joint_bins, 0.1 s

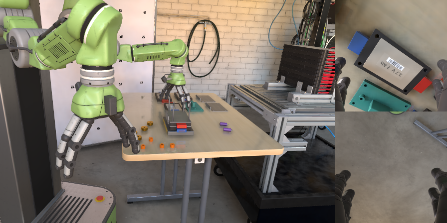R joints 34 -21 77 54 125 142 38, 411 -423 840, 0 0 -100, 61 79 0, 126, tips 18 -74 147, 18 74 147, -18 74 147, -18 -74 147. L joints 16 -17 60 54 41 -121 -13, 465 308 738, 0 0 -100, -79 62 0, 126, tips 19 81 143, 18 -80 143, -18 -79 144, -18 81 143. Torso joints 658. Base. Camera 606 -846 1099, -14 93 -33, 98 17 5

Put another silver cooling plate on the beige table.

128 128 128 128 128 128 128 255 128 128 128 128 128 128 128 128 128 128 128 128 127 127 131 128 129 125 133 255 128 124 130 128 130 129 128 131 129 128 124 130 128 128 128 128
